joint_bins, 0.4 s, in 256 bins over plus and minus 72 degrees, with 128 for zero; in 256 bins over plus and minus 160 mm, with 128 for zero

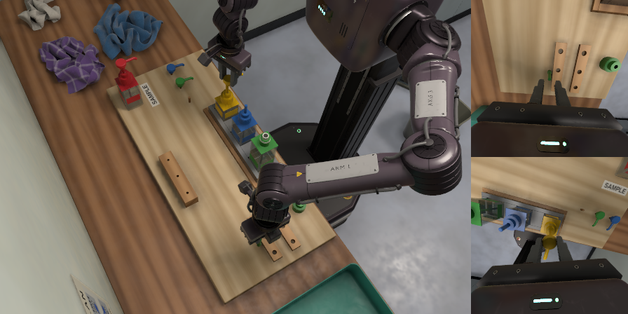R joints 115 31 -113 123 -70 12 160, 377 -93 225, 1 0 -100, 35 -94 0, 28. L joints 102 49 -126 90 -63 8 40, 508 313 115, 0 0 -100, -100 0 0, 22. Torso joints 790. Base. Camera 770 558 1168, -26 -40 -88, -86 50 3

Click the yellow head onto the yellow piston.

128 128 128 128 128 128 128 41 128 128 128 128 128 128 128 51 128 128 128 128
